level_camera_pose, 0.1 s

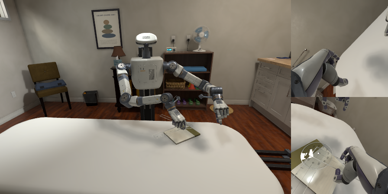R 205 576 858, 0 100 1, 63 1 -78, 22, tips 16 22 107, 17 71 107, 6 45 63, -11 43 56, -22 42 51. L 438 498 804, 3 90 -44, 26 42 87, 51, tips 15 -2 124, 15 -92 125, 6 -43 74, -10 -41 66, -21 -39 59. Base. Camera 649, -1 37 93, 100 4 0
R551644464500600501563501422022t500500500i500500500m500500500r500500500l500500500 L610625451503590456526542587051t500500500i500500500m500500500r500500500l500500500 B500500500

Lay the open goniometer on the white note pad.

R559646463500600500554500416006t500503498i501496499
